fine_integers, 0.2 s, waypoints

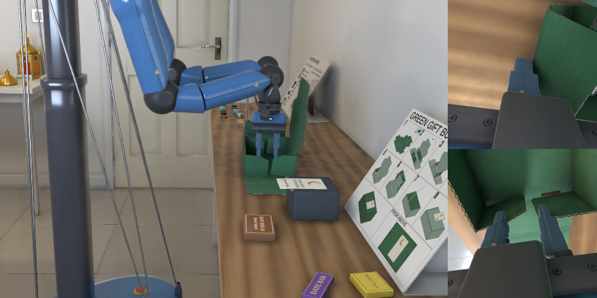R 478 -129 878, 0 0 -100, 99 -14 0, 40. L 524 147 875, 1 1 -100, -13 -99 -1, 0. Base. Camera 170 -1616 1304, 11 96 -27, 99 -11 2
47771,-12883,87781,23710,20593,-40,3953,52356,14699,87512,-31213,2053,-138,0,0,0,0

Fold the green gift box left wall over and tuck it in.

47756,-12966,86385,23693,20655,57,4013,52132,12712,87512,-31376,2247,-103,0,-6,-1,3
